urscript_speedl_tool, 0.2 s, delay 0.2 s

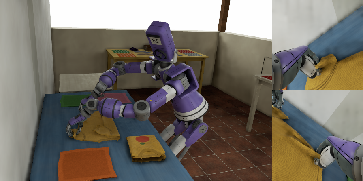R -328 746 1618, -4 100 -1, -96 -4 -27, 10, tips 16 38 121, 21 61 124, 4 65 124, -13 63 122. L -337 746 1319, -4 100 0, 96 3 27, 16, tips 15 -35 122, 21 -65 124, 4 -68 124, -13 -67 122. Base. Camera 1560, 1 32 95, 100 -5 0

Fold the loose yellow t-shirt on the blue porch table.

speedl(in_tool([-0.001, 0.000, 0.011, 0.00, 0.00, 0.00]), a=5) # right
rq_move(235) # right
set_thumb([-0.006, -0.036, 0.017]) # right
set_index([0.000, 0.021, 0.007]) # right
set_middle([0.000, 0.007, 0.001]) # right
set_ring([0.000, 0.000, 0.000]) # right
speedl(in_tool([0.000, 0.004, 0.006, 0.00, 0.00, 0.00]), a=5) # left
rq_move(250) # left
set_thumb([-0.003, 0.033, 0.014]) # left
set_index([-0.002, -0.014, 0.009]) # left
set_middle([0.003, -0.006, 0.004]) # left
set_ring([0.000, 0.007, 0.000]) # left
set_base([0.000, 0.000, 0.00])
